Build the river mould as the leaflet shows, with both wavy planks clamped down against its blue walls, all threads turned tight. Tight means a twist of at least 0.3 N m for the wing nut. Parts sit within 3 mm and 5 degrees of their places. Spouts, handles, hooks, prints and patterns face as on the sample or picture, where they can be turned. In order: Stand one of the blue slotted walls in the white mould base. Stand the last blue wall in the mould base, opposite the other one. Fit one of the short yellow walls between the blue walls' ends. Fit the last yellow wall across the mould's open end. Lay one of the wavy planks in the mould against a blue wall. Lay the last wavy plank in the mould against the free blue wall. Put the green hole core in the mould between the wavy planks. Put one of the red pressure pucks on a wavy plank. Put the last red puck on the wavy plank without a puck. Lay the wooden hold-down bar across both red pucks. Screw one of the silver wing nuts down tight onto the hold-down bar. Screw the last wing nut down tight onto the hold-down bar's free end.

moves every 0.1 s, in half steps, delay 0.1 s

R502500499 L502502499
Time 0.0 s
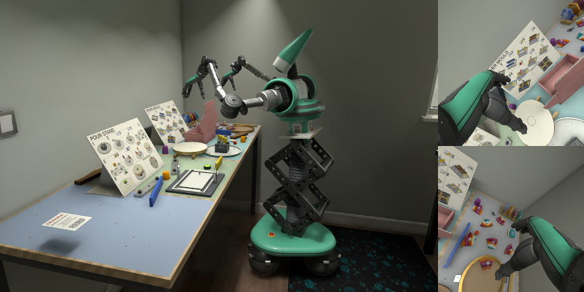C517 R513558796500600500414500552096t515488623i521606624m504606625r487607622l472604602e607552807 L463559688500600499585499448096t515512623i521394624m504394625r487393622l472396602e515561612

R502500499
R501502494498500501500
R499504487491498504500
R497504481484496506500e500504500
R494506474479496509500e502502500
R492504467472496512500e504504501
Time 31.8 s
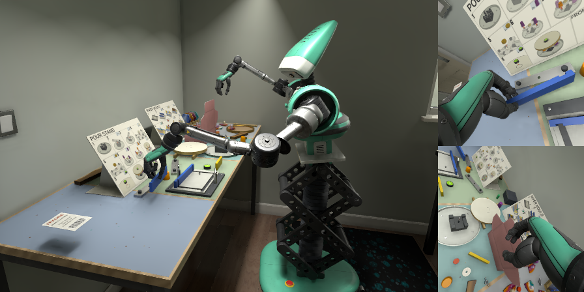C517 R505558723500600499411500455022t515528624i524565625m506566625r490540566l479539560e599548719 L436614525502600499600498499006t514467625i524447626m506445625r490460562l479460556e539580494

L601450543500516498500r500500497l500500498
L611474550500516498500
L615494551500516498500
L617504551502516499500t504479493i497512495r500499498l500499498
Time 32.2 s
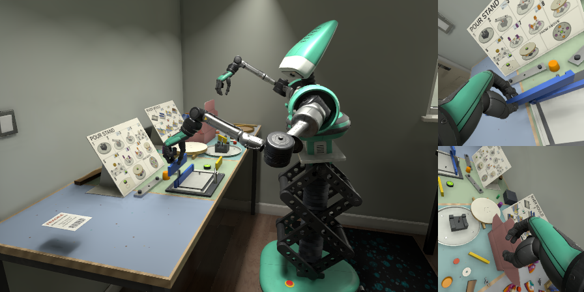C517 R505558723500600499411500455022t515528624i524565625m506566625r490540566l479539560e599548719 L457604535501600498599499488006t514467625i524447626m506445625r491460559l479460553e548576484

L615518551502516499500
L609534550502516499500
L586562537500514498500r499499499l500499499
L558584525500510498500
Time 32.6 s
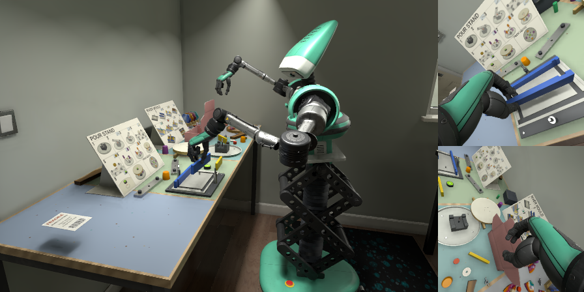C517 R505558723500600499411500455022t515528624i524565625m506566625r490540566l479539560e599548719 L479608546501600498597499477006t514467625i524447626m506445625r491459557l479459552e558573475

L528580511e503518503
L512560501i497513495m499508497r500498499
L503532497
hold
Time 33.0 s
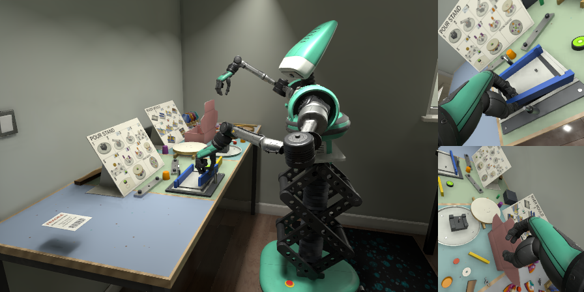C517 R505558723500600499411500455022t515528624i524565625m506566625r490540566l479539560e599548719 L484623548502600498597498474006t514467625i524446626m506445625r490458556l478458551e562574474

hold
hold
L503502497504496501500
L505504495506488499500
L508508494506488499500
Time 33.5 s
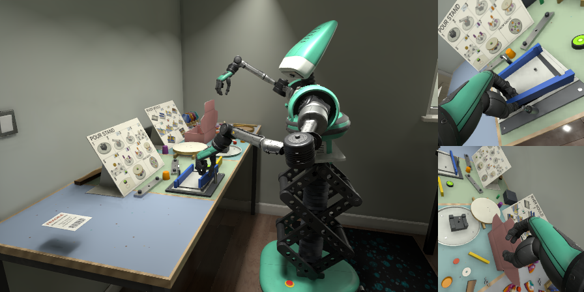C517 R505558723500600499411500455022t515528624i524565625m506566625r490540566l479539560e599548719 L484623548501600499597498475006t514467625i524447626m506445626r490457556l478458551e562574473

L506510493504492501500
L503510497
L502508499
L504508501
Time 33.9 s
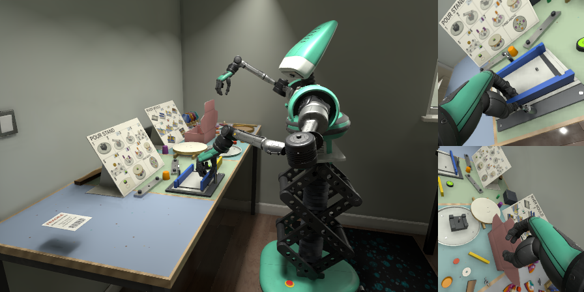C517 R505558723500600499411500455022t515528624i524565625m506566625r490540566l479539560e599548719 L485625548501600502598499481006t514467625i524447626m506445626r490457556l478458551e563574473

L502510499502500499500
L503512497504500499500
L503512495504500499500
L503508497
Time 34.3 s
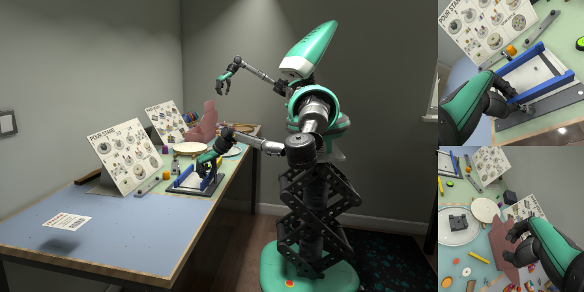C517 R505558723500600499411500455022t515528624i524565625m506566625r490540566l479539560e599548719 L485626548502600503598499481006t514467625i524447626m505445626r490457556l478458551e564574473

L501504496t504480493i496514494m500508496
hold
hold
Rt500498500i500503500m500502500 L503502497t503483494i497512495m500506497
R503498497t500492500i500508500m500508500 Lt501493498i499505498m500503499
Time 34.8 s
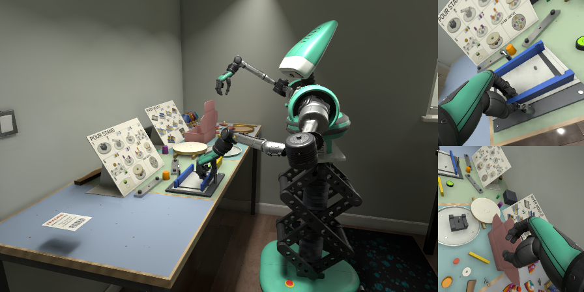C517 R505558723500600499411500455022t515528624i524565625m506566625r490540566l479539560e599548719 L485627548502600504598499481006t514467625i523447626m506445625r490457556l478458551e564574473

Rt500488500i500513500m500512500 Lt500501500i501500500m500499500
R503498497m500510500 Lt500501500i500499500
Rt500494500 Lt500501500i500498500m500498500
R503502497 L503498497t500502500i499498500m500498500
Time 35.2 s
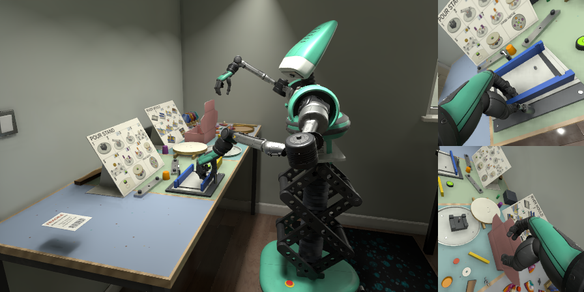C517 R505558723500600499411500455043t515518624i524576625m507576625r490540566l479539560e599548719 L485627548502600504598499481010t514469625i524445626m506444626r490457556l478458551e564574473

R503522497 L503484497t500504500i500495500m500495500
R501546496 L501466496502502500500t501506500i500489500m500492500r500501502l500501501
R500580498 L501442488500506500500t501503500i500491499r500502506l501502505
R500604500 L500426473500516500500t501499500r500502505l500502504
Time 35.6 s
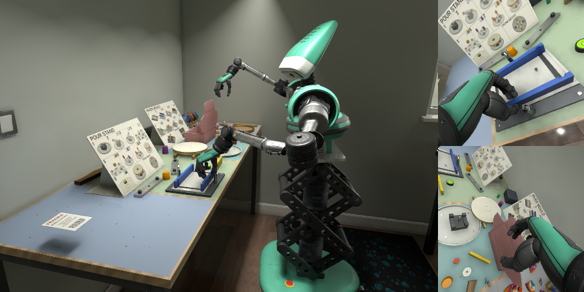C517 R505562723500600499411500455048t515515624i524578625m507578625r490540566l479539560e600549719 L485624548502600505598499481019t514473625i524440626m506439626r490457556l478458551e564573473

R500622502 L497424452500534500500r500503505l500502506
R500628500 L496434433500552500500r500502503l500501504
R500628500502500500500 L493446418498562500500r500501503l501500504
R498628500 L493456412500564502500l501500502
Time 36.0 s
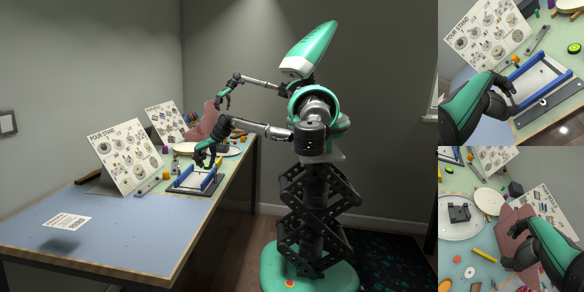C517 R504586723500600499411500455048t515515624i524578625m507578625r490540566l479539560e606553720 L484609540503600503591498459023t515472625i523434625m506435626r490461563l478461558e569561468

R498624500 L492464407500564502500
R498616500 L492472407500564502500r500499501
R500592500 L495474412500562502500r500499501
R500562500 L497478419500556502500r500499501
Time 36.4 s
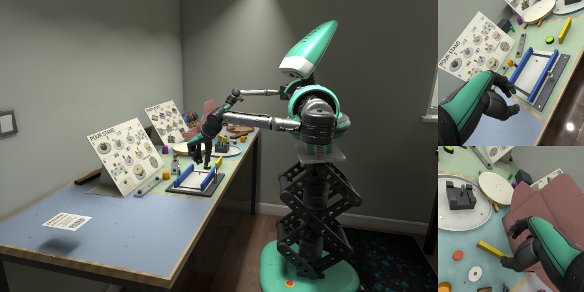C517 R503612724501600499411500454048t515515624i524578625m507578625r490540566l479539560e607557720 L481600521503600501565499424023t515472625i523434625m506435626r490461565l479461559e572554467

R502530499 L499484438500544502500
L502492457500530500500
L505498479500516500500
hold
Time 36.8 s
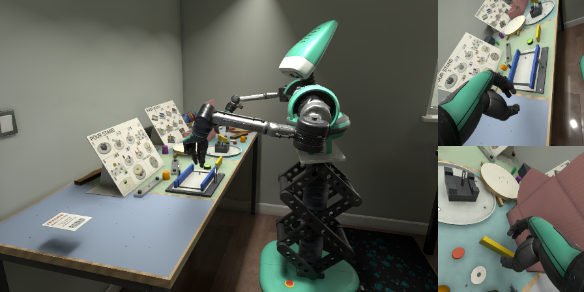C517 R503620724500600499411500454048t515515624i524578625m507578625r490540566l479539560e606558720 L480596509502600501537500407023t515472625i523434625m506435626r490460566l479461560e568560469

hold
hold
hold
L503504497
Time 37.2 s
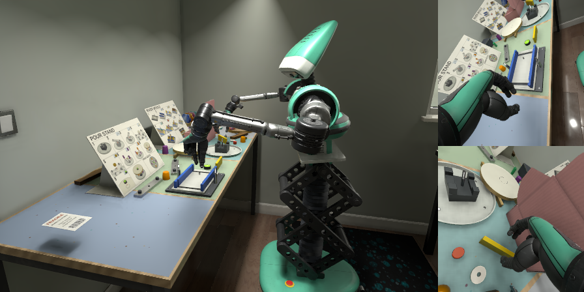C517 R503620724500600499411500454048t515515624i524578625m507578625r490540566l479539560e606558720 L480596508502600500535500406023t515472625i523434625m506435626r490460566l479461560e567560469

L503504495
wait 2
L505504497
hold
R501500496t500503500i500497500m500497500
R501510496t500505500i500495500m500495500
R503522497t500505500
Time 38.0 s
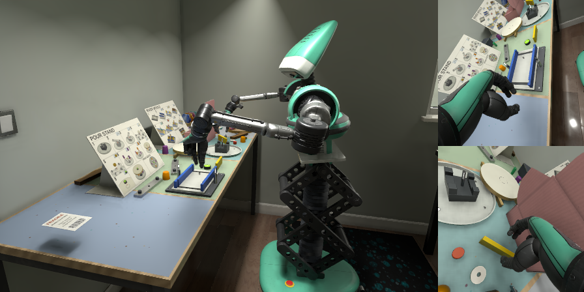C517 R503620724500600499411500454047t515516624i524578625m507578625r490540566l479539560e606558720 L480596508502600500535500406023t515472625i523434625m506435626r490460566l479461560e567560469

R503534497t500504500i500495500m500495500
R503538497t500504500i500495500m500495500e476508498
R503536497i500495500m500495500
R503526497502500500500t500504500i500495500m500495500
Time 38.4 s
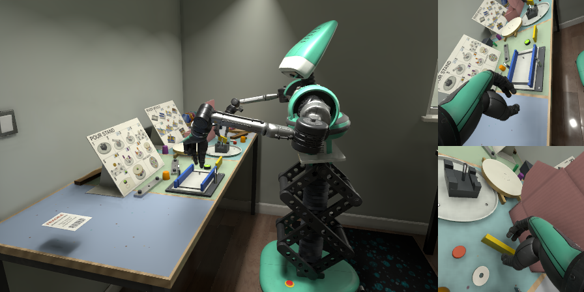C517 R503626724500600499411500454035t515521624i524571625m506571625r490540566l479539560e605559720 L480596508502600500535500406023t515472625i523434625m506435626r490460566l479461560e567560469

R503518497t500504500i500495500m500495500
Rt500504500i500495500m500495500
Rt500504500i500495500m500495500
Rt500504500i500495500m500495500
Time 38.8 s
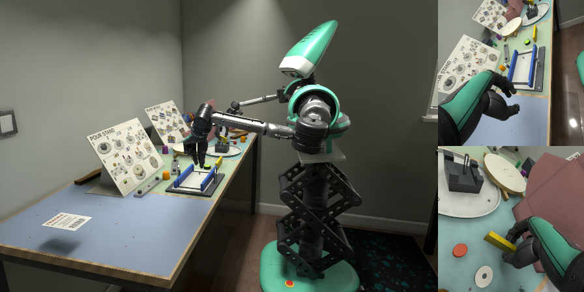C517 R503630724500600500411500454024t515526624i524565625m506565625r490540566l479539560e604559720 L480596508502600500535500406023t515472625i523434625m506435626r490460566l479461560e567560469

Rt500504500i500495500m500495500
Rt500504500i500495500m500495500
Rt500504500i500495500m500495500
Rt500504500i500495500m500495500
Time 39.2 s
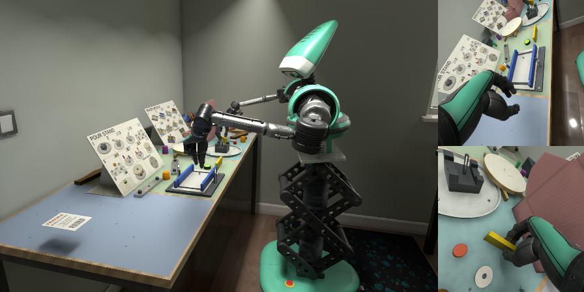C517 R503630724500600500411500454014t515530624i524559625m506559625r490540566l479539560e604559720 L480596508502600500535500406023t515472625i523434625m506435626r490460566l479461560e567560469

Rt500505500i500495500m500495500
Rt500501500i500497500m500499500
Rt500506498i499497499m499498498l500500499
Rt501512496i499495498m499495497r500500497l500500497
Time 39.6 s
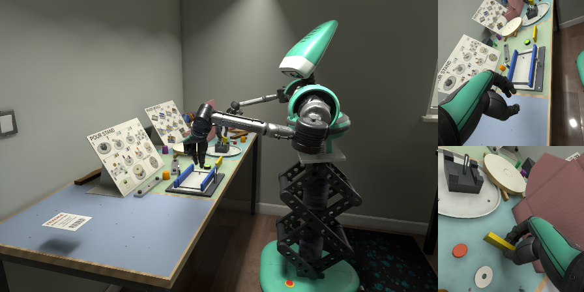C517 R503630724500600500411500454009t515532625i524555626m507555626r490540566l479539560e604559720 L480596508502600500535500406023t515472625i523434625m506435626r490460566l479461560e567560469

Rt501516495i498494497m499493497
Rm500493497r500500497
R503488497i498493497m500492496r500500497l501501498
R503466497i499492497l501501498
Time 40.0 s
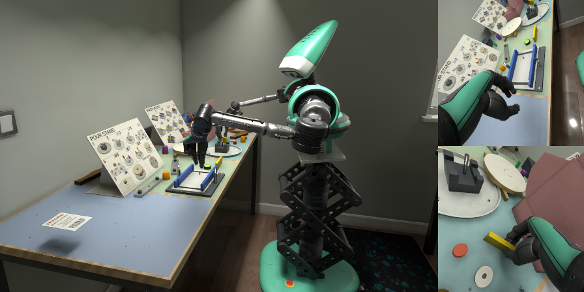C517 R503630724500600500411500454007t515533624i523555625m506555625r490540563l479539557e604559720 L480596508502600500535500406023t515472625i523434625m506435626r490460566l479461560e567560469

R500436492r500500497l501501498
R500406482500498500500m499493497r500500497l500500498
R496400456500494500500
R490412421500486500500r500501497l500500498
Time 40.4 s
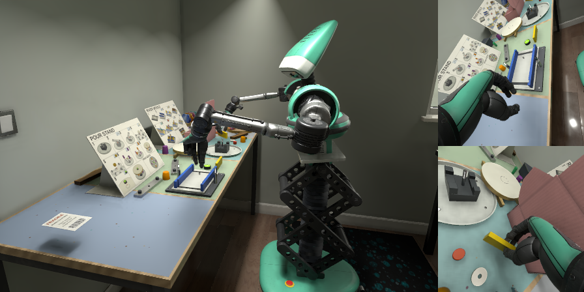C517 R503618723500600500411500454006t515533624i524555625m507555625r490540560l479540554e606557720 L480596508502600500535500406023t515472625i523434625m506435626r490460566l479461560e567560469

R485440393500480500500
R481468376498478500500
R479488369498478500500t502515495r499501499l500501499
R479498367500480500500e444508492
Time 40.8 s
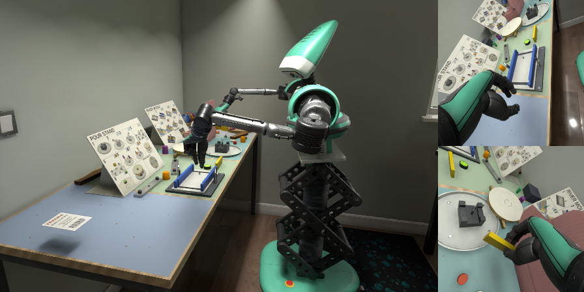C517 R500605703500600500417500444007t515533624i524555625m506555625r490541557l479540552e604556720 L480596508502600500535500406023t515472625i523434625m506435626r490460566l479461560e567560469

R481500368500480500500e439506489
R481500368500478500500r500501499l500501499e432508485
R481500368500478500500
R481502368500478500500
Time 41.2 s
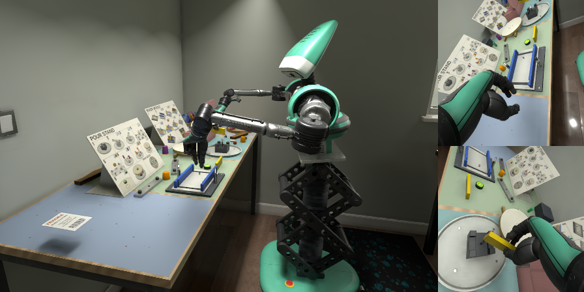C517 R495604677500600500427500432006t515533624i524555625m506555625r490542556l478542552e593557718 L480596508502600500535500406023t515472625i523434625m506435626r490460566l479461560e567560469

R481500368498480500500
R482500366498480500500e417510461
R481500368500480502500e414506454
R481500368500478502500e414506446
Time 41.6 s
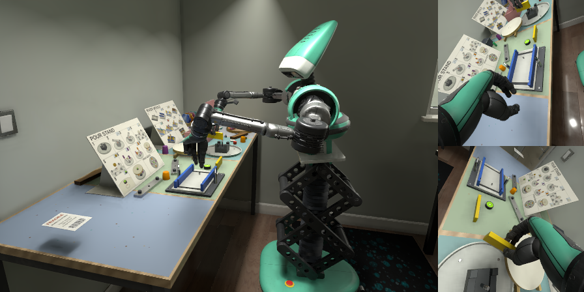C517 R491604649501600499438500421006t515533624i524555625m506555625r490542556l478542551e577560712 L480596508502600500535500406023t515472625i523434625m506435626r490460566l479461560e567560469

R481502368500478500500e414510438
R479498367500480502500e417508428
R481502368500480502500e423508421
R481500368500480502500e428508414
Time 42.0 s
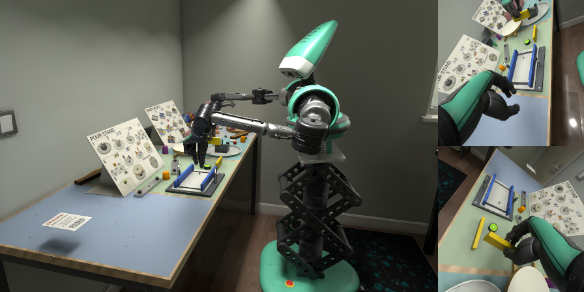C517 R486604622501600500451500413006t515533624i524555625m506555625r490542556l478542551e559560700 L480596508502600500535500406023t515472625i523434625m506435626r490460566l479461560e567560469

R483502370500480502500e432504407
R481504370500478502500e438506398
R482514374500480502500e448510393
R484530383500482500500e460518393
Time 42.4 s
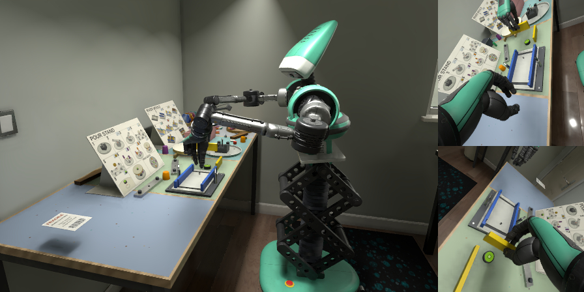C517 R482605595501600500465500406006t515533624i524555625m506555625r490542556l478542551e545561681 L480596508502600500535500406023t515472625i523434625m506435626r490460566l479461560e567560469

R489542411498486501500e475524416
R495552453
R499542487500498502500
R502524500
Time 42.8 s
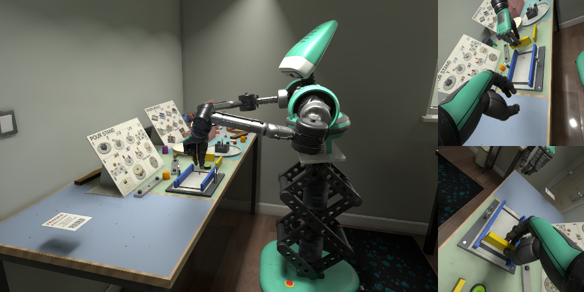C517 R479612577501600500474500403006t515533624i524555625m506555625r490542556l478542551e539564664 L480596507502600500535500406023t515472625i523434625m506435626r490460566l479461560e567560469

hold
hold
hold
hold
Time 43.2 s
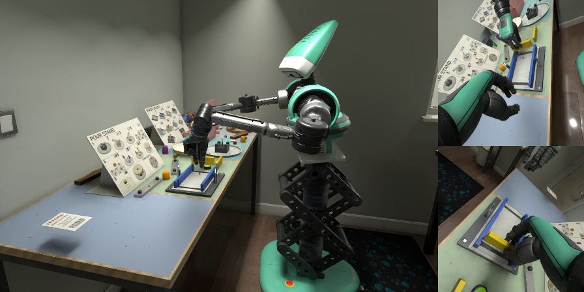C517 R479615577500600500475500403006t515533624i524555625m506555625r490542556l478542551e539566663 L480596508502600500535500406023t515472625i523434625m506435626r490460566l479461560e567560469

hold
R502502500
hold
hold
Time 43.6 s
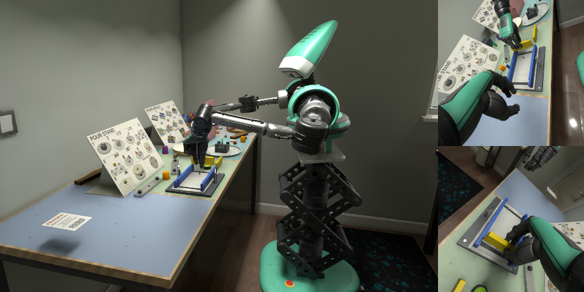C517 R479615577500600500475500403006t515533624i524555625m506555625r490542556l478542551e539566663 L480596508502600500535500406023t515472625i523434625m506435626r490460566l479461560e567560469

hold
R504504499501502504500
R506506499501504506500
R506508499
R505508497
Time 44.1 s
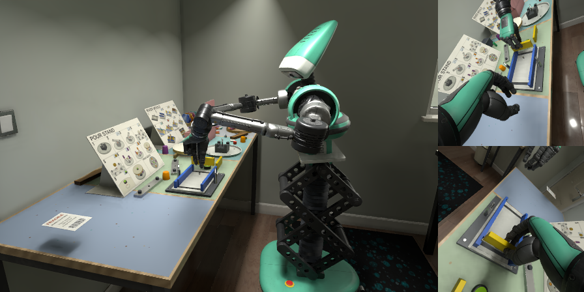C517 R479616577498600500473499404006t515533624i524555625m506555625r490542556l478542551e540566665 L480596508502600500535500406023t515472625i523434625m506435626r490460566l479461560e567560469

R505510497
R503510497
R503508497
R503506497
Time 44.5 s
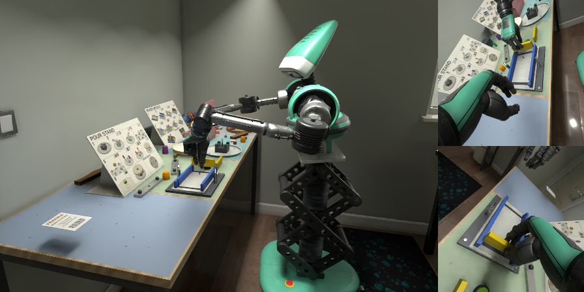C517 R479617577498600500473499404006t515533624i524555625m506555625r490542556l478542551e540567665 L480596508502600500535500406023t515472625i523434625m506435626r490460566l479461560e567560469

R502504499
R504504501
R502504500
R502504499
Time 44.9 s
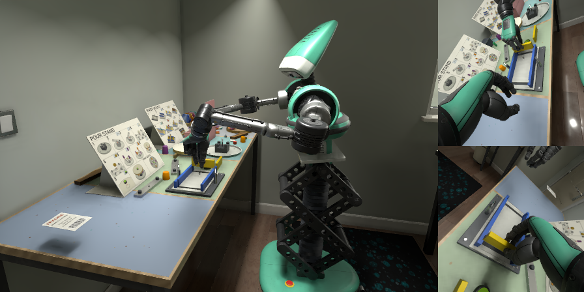C517 R479618577498600500473499404006t515533624i524555625m506555626r490542556l478542551e540567665 L480596508502600500535500406023t515472625i523434625m506435626r490460566l479461560e567560469

hold
R503502497
hold
hold
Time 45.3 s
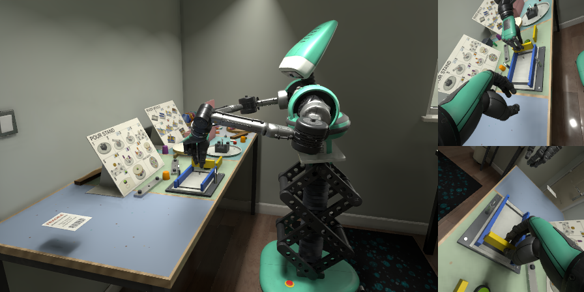C517 R479619577498600500473499404006t515533624i524555625m506555626r490542556l478542551e540567665 L480596508502600500535500406023t515472625i523434625m506435626r490460566l479461560e567560469

R503510497501500502500
R503520497
R505526497500500502500
R502528499
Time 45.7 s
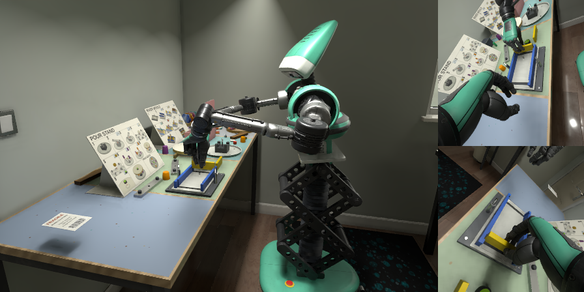C517 R479621577497600500473499404006t515533624i524555625m506555626r490542556l478542551e540568665 L480596508502600500535500406023t515472625i523434625m506435626r490460566l479461560e567560469

R502526499
R502520499
R502514499
R502510499
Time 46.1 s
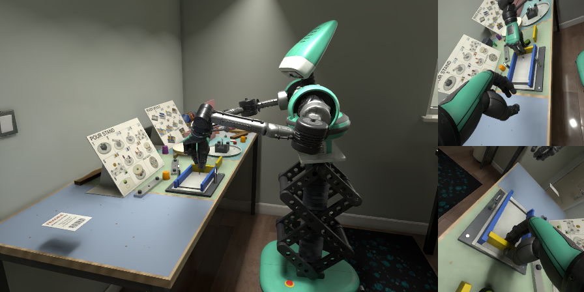C517 R479626577496600500473499404006t515533624i524555625m506555626r490542556l478542551e541571664 L480596508502600500535500406023t515472625i523434625m506435626r490460566l479461560e567560469

R502506499
hold
Ri498492497m500492496r500501500
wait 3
Rt501507498i499496499m499496498 L505502497t500505500i500496500m500495500
R505500497t499500500i500499500m499500500 L505500497t500510500i500490500m500490500
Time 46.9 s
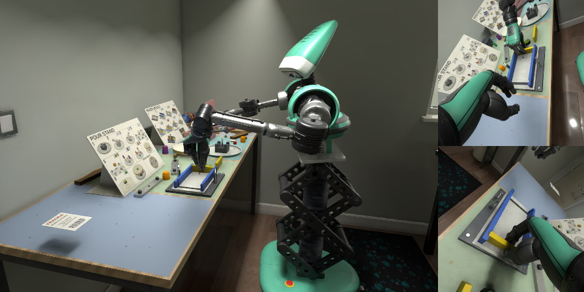C517 R479627577496600500473499404006t515533624i524555625m507555625r490543556l478542551e541571664 L480596508502600500535500406023t515472625i523434625m506435626r490460566l479461560e567560469

Rt500499500i500501500m500501500 Lt500512500i500488500m500488500
R502500499t500499500i500502500m500502500
Rt500499500i500503500m501502500
R502496499t500498500i500503500m500503500 L504502499500502500500
